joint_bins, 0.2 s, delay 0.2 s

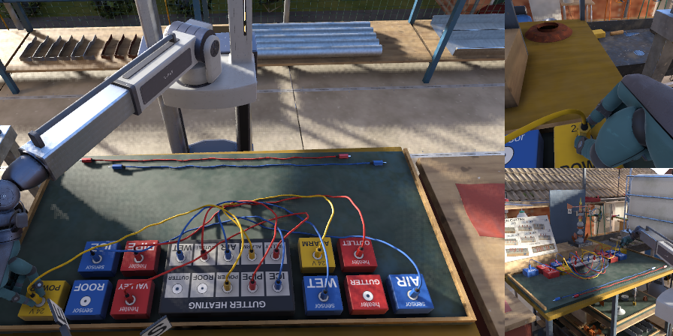R joints 29 93 272 31 -57 7, 858 -314 78, 27 51 -81, 85 -53 -5, 0, tips 15 39 122, 16 62 122, 7 32 69, -8 29 63, -17 31 56. Torso joints 575. Base. Camera 1169 144 849, -64 3 -77, 6 100 0

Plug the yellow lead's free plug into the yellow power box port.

121 131 132 94 123 133 0 128 128 128 128 128 128 128 128 128 128 128 128 128 128 128 128 128 128 128
